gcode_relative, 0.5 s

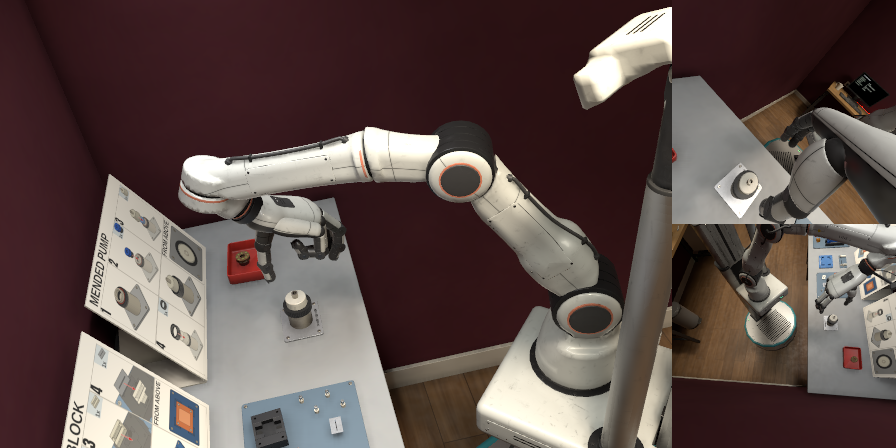R 563 158 179, 1 0 -100, -51 -86 -1, 110, tips 21 1 176, 34 132 178, 9 132 178, -14 57 94, -30 56 84. Base. Camera -155 887 1069, 50 -60 -62, -82 -55 -14

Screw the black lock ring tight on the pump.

M2
